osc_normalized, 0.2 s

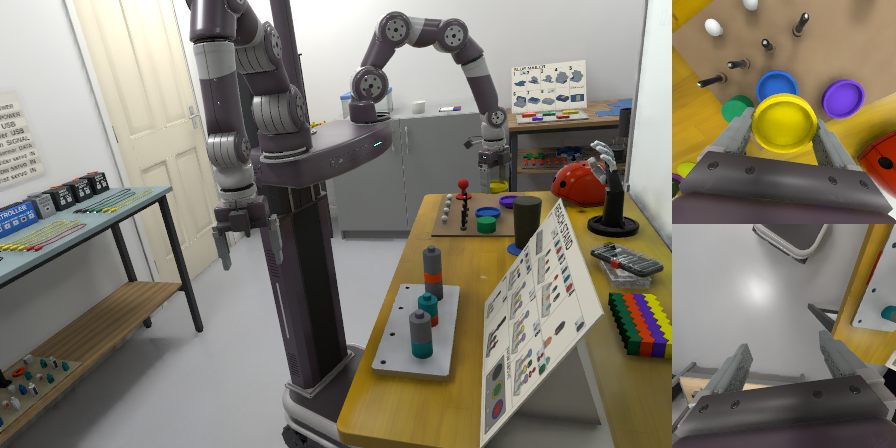R 174 -444 982, 0 -1 -100, 78 62 -1, 94. L 341 431 864, 1 1 -100, 31 95 2, 78. Base. Camera 850 -964 1364, -61 70 -37, 79 60 -13

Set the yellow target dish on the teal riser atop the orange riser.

[0.000, 0.000, 0.000, 0.000, 0.000, 0.000, -1.00, 0.025, -0.300, 0.041, 0.001, -0.003, 0.074, -0.46, 0.000, 0.000, 0.000]
